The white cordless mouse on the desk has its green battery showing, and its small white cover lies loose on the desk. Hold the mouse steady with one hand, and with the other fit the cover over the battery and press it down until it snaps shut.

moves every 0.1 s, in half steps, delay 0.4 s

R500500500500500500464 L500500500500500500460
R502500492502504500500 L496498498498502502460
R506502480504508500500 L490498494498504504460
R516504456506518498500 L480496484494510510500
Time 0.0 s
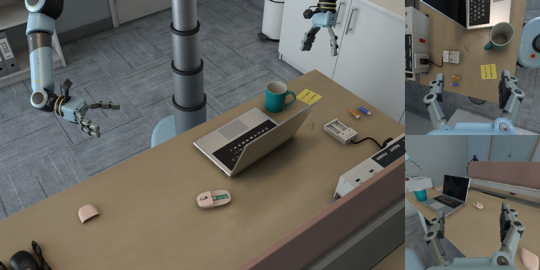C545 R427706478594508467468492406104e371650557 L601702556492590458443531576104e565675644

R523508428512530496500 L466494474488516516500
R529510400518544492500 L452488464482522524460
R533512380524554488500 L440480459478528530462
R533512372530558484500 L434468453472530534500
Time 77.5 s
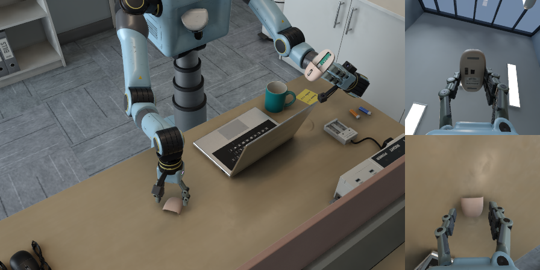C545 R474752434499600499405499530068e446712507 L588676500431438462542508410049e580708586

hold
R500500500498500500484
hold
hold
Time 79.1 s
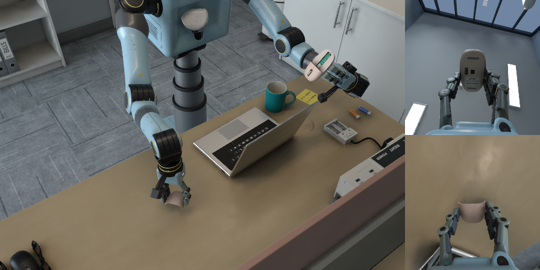C545 R480741432507600495407508535054e447708505 L588675500431438462542508410049e580708586

R584396513500522470500
R586400521502520470500
R588402527506518468500
R592408535510518468500
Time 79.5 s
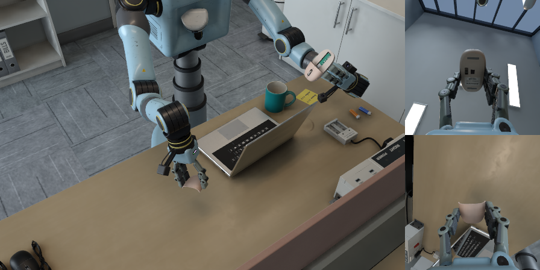C545 R496719431524596487416527547054e453702502 L588676500431438462542508410049e580708586

R592410541514518468500
R592416549518516470500
R592420555522514472500
R593426561526512474500
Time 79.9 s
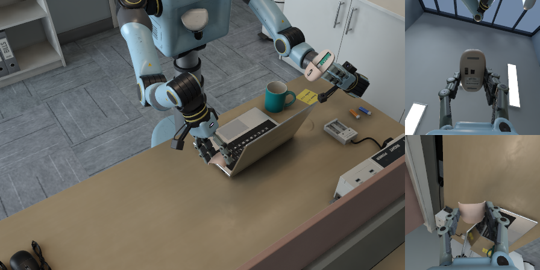C545 R514699436542590485431542560054e461695501 L588676500431438462542508410049e580708586

R593430567528510476500
R591436575532508478500
R591442581534506480500
R591448585536504484500
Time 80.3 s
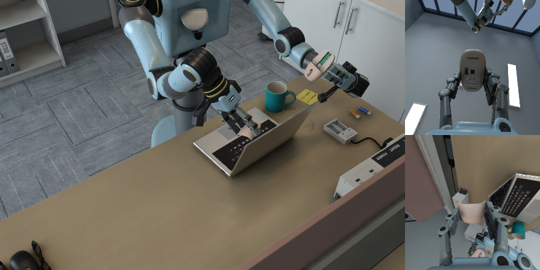C545 R533683447557582492447544573054e471689503 L588676500431438462542508410049e580708586

R589454589538502488500
R587462595540502492500
R583470597540500494500
R577480595538500498500
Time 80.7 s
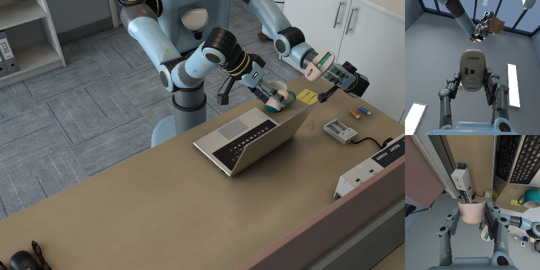C545 R554670465568572509457529586054e481684507 L588676500431438462542508410049e580708586

R571488589536498500500
R561498577530498502500
R551504566524496504500
R540512548516498504500
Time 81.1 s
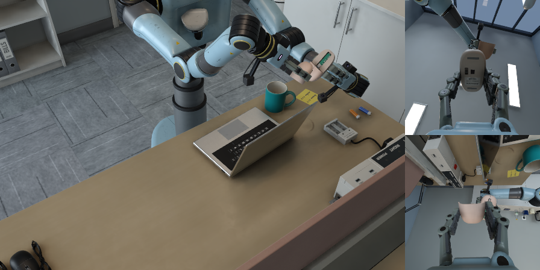C545 R569665482570566525459509591054e491680513 L588676500431438462542508410049e580708586

R534516532
R522518518502500500500
R514512510
hold
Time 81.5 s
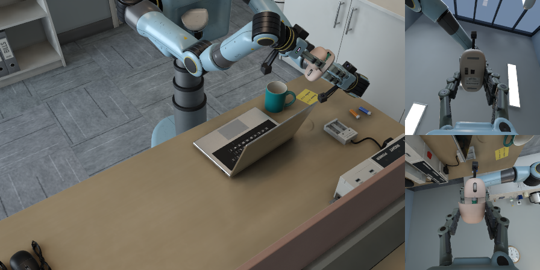C545 R580665496568563538457492590054e498679519 L588676500431438462542508410049e580708586

hold
R498500500
hold
hold
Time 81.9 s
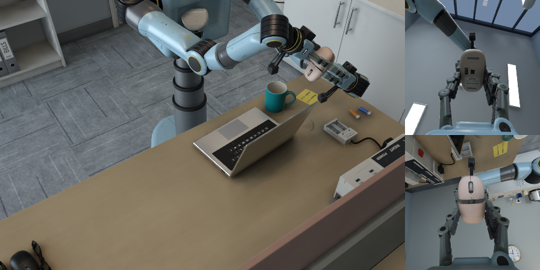C545 R584668499568562539457491590054e500680521 L588676500431438462542508410049e580708586

hold
R502502502
R502506502500502502500
R504508504
R504506504
R506506504
R504504504
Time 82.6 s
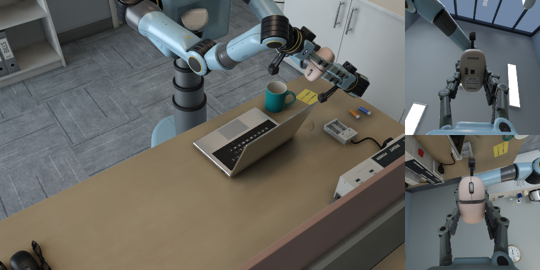C545 R584669499568563538458491590054e500681522 L588676500431438462542508410049e580708586

R504502504
hold
hold
hold
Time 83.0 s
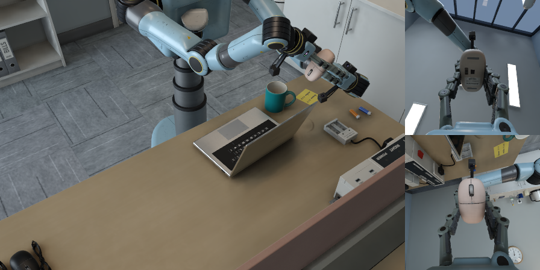C545 R585670499568563538458491590054e500681522 L588676500431438462543508410049e580708586

R502500504500500500495
R502502504
R506506508
R510508508
R514510510
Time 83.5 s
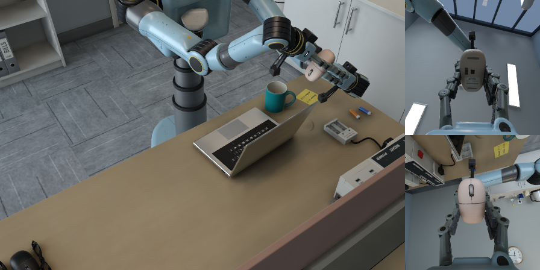C545 R585670499568563538459491591054e500681522 L588676500432438462543508410049e580708586

R514512510
R514512512
R514512510
hold
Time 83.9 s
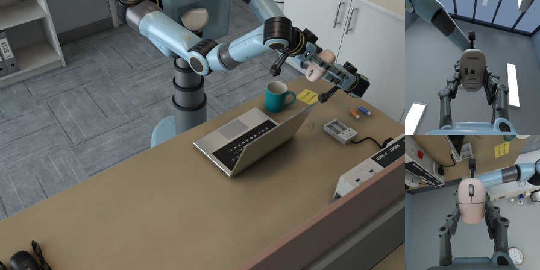C545 R586671500568564537459491591053e501681523 L589677501432438462543508410049e580708586

R510508508
R506504506
R500500504
R496496502
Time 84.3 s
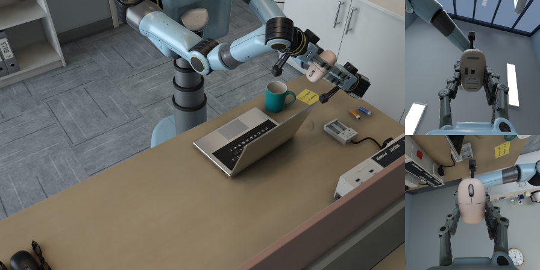C545 R587672500567564537459491591053e501681523 L589677501432438462543508410049e581708587

R494496500
hold
R500500502
hold
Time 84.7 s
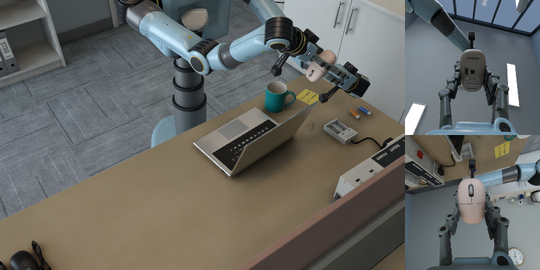C545 R586671500568563537459491591053e501682523 L588676501432438462543508410049e580708587

hold
R498498502500500500500
hold
R500500502
hold
R500500502500500500510
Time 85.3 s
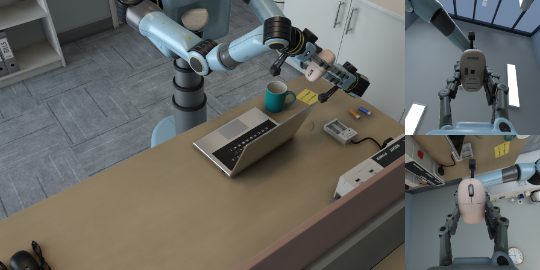C545 R586671499568563537459491591053e501682523 L588676500432438462543508410049e580708586

R500500502500500500505
hold
R498496500502500498500
R498494500504500496500
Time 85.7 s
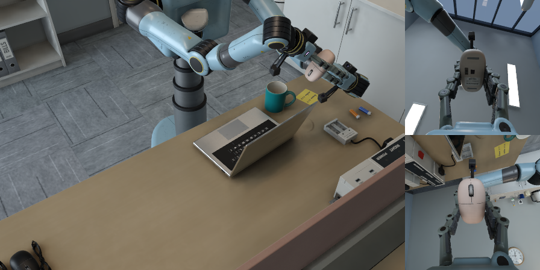C545 R586671499568563537459491591057e501682523 L588676500431438462543508410049e580708586

hold
R498498500
R498498500500502500500
hold
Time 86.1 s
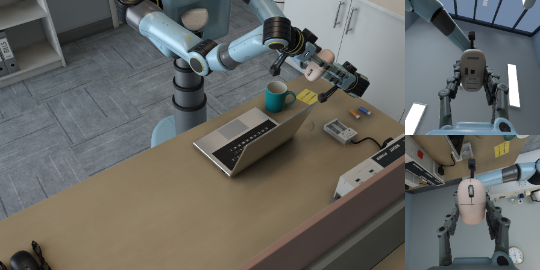C545 R585671499569562538459490591059e500682523 L588676500431438462542508410049e580708586

hold
R500500502
hold
R500500502
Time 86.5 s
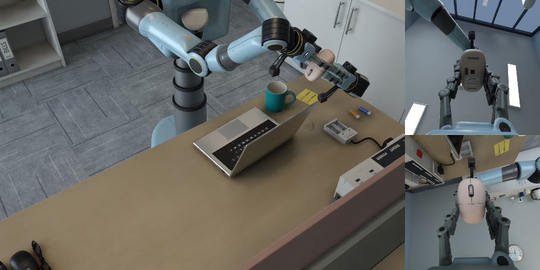C545 R585670499569561538460490591059e500683523 L588676500431438462542508410049e580708586

hold
hold
R500500502500500500493
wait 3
R498498500
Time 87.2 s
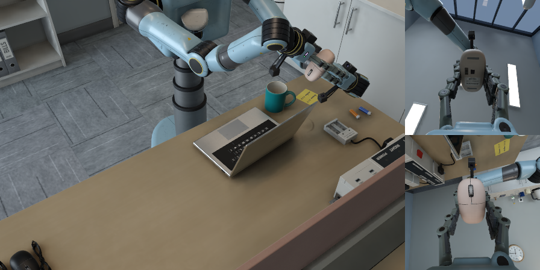C545 R586671499569562538460490591057e500683523 L588676500431438462542508410049e580708586

hold
hold
hold
R498496500
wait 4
R496498500
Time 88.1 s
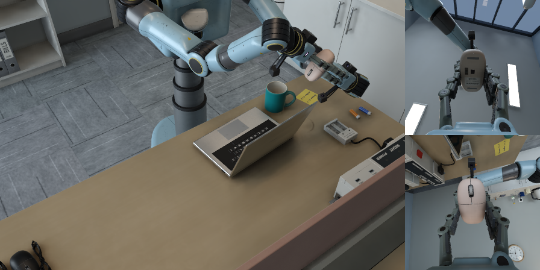C545 R585670499569562538460490591054e500682523 L588675500431438462542508410049e580708586

hold
hold
hold
L500500502500500500512
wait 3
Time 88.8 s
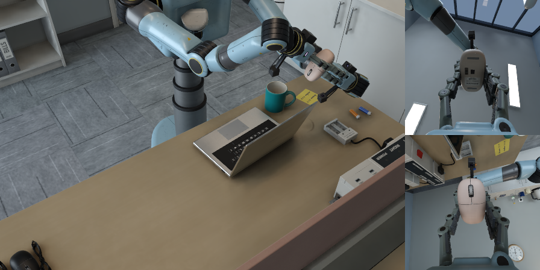C545 R585670499569561538460490591054e500683523 L587675500431438463542508410049e580708586

R500498502
hold
hold
R494494498 L506504504
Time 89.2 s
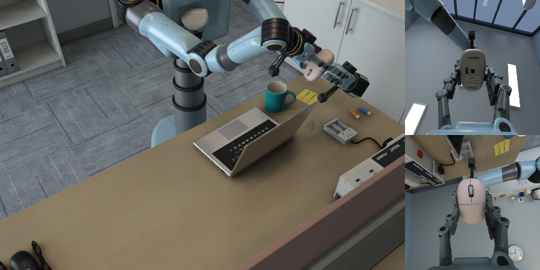C545 R585670499569562538460490591054e500683522 L587676500431438462542508410062e580708586

R488488494 L512508508
R476484480498502500500 L522518518
R468484466496504502500 L526524530
R458488446492508504500 L528528548500498500500
R451494430488510506500 L521524564
R441500416486514508500 L507518570
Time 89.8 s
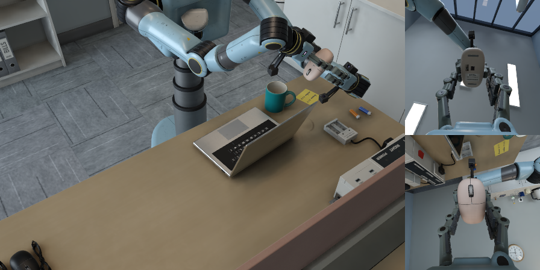C545 R583669497569562537460490591054e499682521 L590677502431438463542508410062e581707587

R433504409484518508500 L495510566
R427510405484518510500 L486504554
R427516407484518512500 L486500542
R425520411486518514500 L490498528498502500500
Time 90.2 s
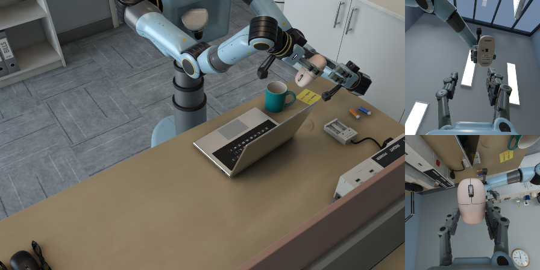C545 R572668481569568526468496595054e493679515 L594683515432438461544508410062e582717596

R423526413486518516500 L492498518
R419532417486516518500
R417536421486516518500
R417544427488514520500 L500500502
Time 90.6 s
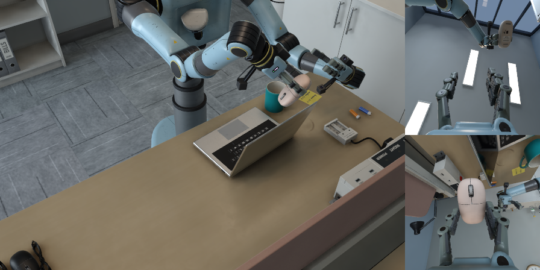C545 R557671462565575510480504598054e485678508 L592683522432438462543508410062e580726605

R417552431488514522500
R419562437490512524500
R420568445492510526500
R424578455496508528500
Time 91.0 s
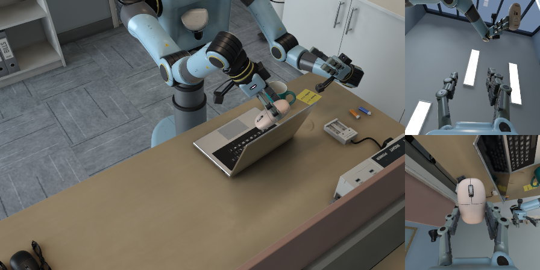C545 R542678448557582498488510599054e477679503 L591683523431438462543507410062e580726606

R428586463496506530500
R434594473498502530500
R440600485500500530500
R450606496504498528500
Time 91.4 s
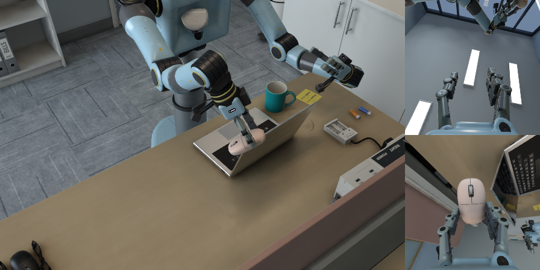C545 R526692436541591491493513599054e471683501 L592683523431438462543507410062e580726606

R458610504506496528500
R466610512506494526500
R474606520506492524500
R484596524506492520500
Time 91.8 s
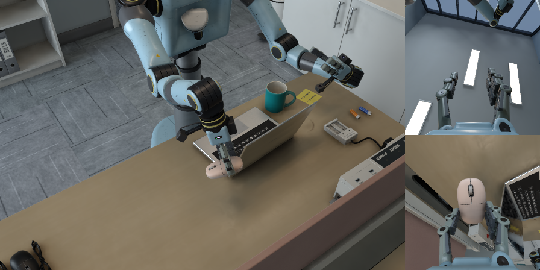C545 R513712432522597491491512599054e468690502 L592683523431438462543507410062e580726606

R490586524506492516500
R492572522506494510500
R494562518506496508500
R498548512
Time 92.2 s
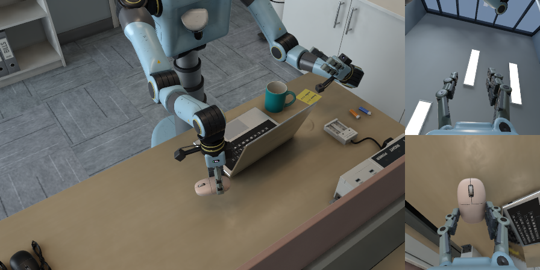C545 R508736436504600497483504599054e469698505 L592683523431438462543507410062e580726606

R500538506502498502500
R500526502
R498514500
R500506502
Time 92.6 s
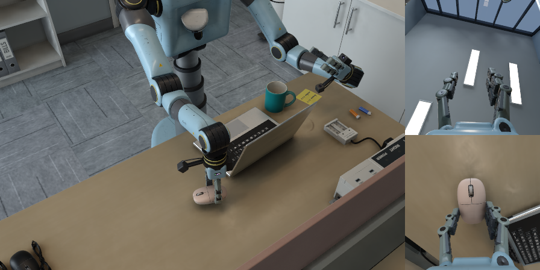C545 R507748439500600500481499598054e469702508 L592683523431438462543507410062e580726606

hold
hold
hold
R498500500
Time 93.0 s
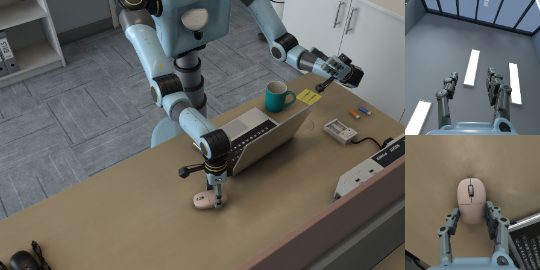C545 R507752439500600501480499598054e469703508 L592683523431438462543507410062e580726606

R498502500
hold
hold
hold
hold
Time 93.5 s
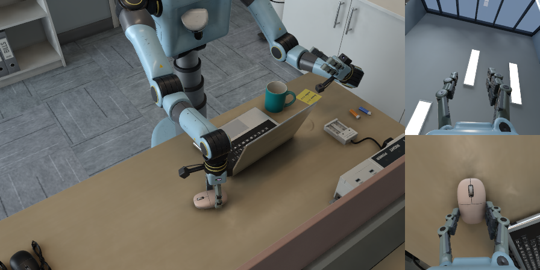C545 R507752439500600501480499598054e469703508 L592683523431438462543507410062e580726606

R500500500
hold
hold
R500500500498500500517
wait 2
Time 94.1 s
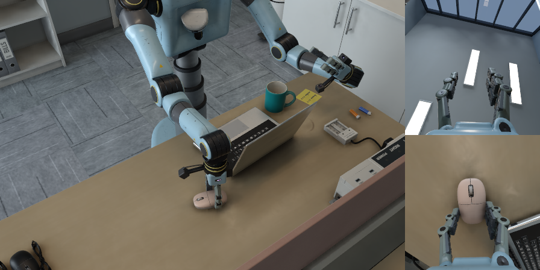C545 R507752439500600501480499598054e469703508 L592683523431438462543507410062e580726606

hold
hold
hold
R500498502
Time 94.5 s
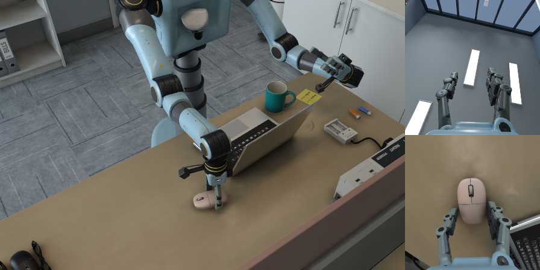C545 R507752439500600500480500598072e469703508 L592683523431438462543507410062e580726606

R500486502
R498470502500500498500
R494442500496504492500
R488422502490506482500
R482422518482506472500
R474436536476504464500
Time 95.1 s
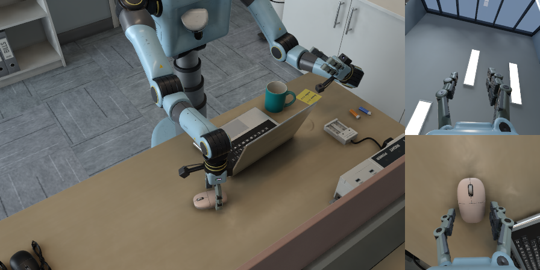C545 R507750439500600500480500598072e469703508 L592683523431438462543507410062e580726606

R474450552478500464500
R481458560482494472500
R490470556488492480500
R494484544494492488500
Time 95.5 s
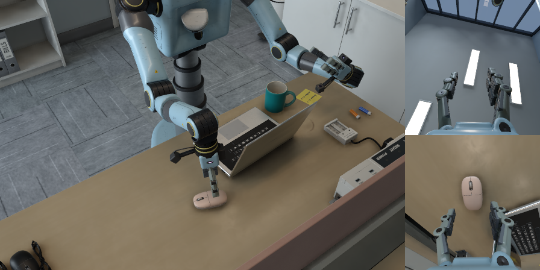C545 R503735442517598487486515598072e458714511 L592683523431438462543507410062e580726606

R496492524498496494500
R498496510500498498500
hold
hold
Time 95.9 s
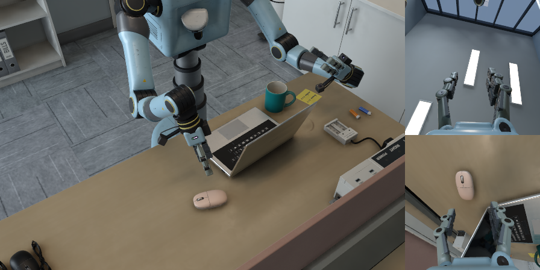C545 R500728452532592478486528595072e446724517 L592683523431438462543507410062e580726606

hold
hold
hold
hold
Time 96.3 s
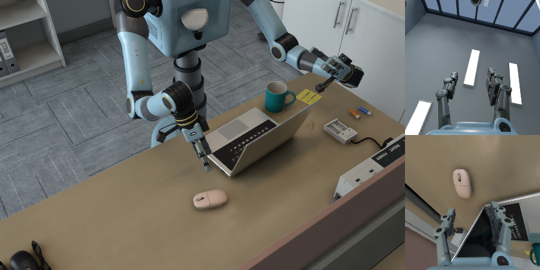C545 R500728454533592478485528595072e445725517 L592683523431438462543507410062e580726606

hold
hold
hold
hold
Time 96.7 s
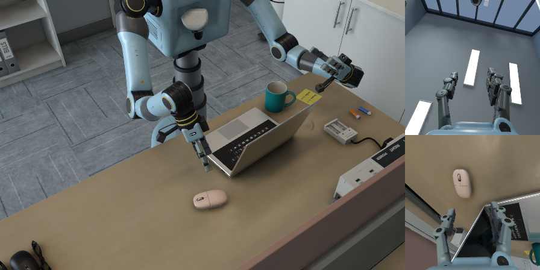C545 R500728454533592478485528595072e445725517 L591683523431438462543507410062e580726606

hold
hold
hold
hold
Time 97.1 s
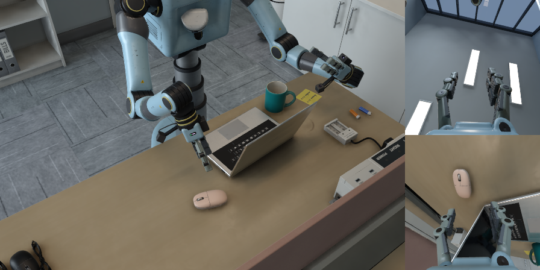C545 R500728454533592478485528595072e445725517 L591683523431438462543507410062e580726606

done
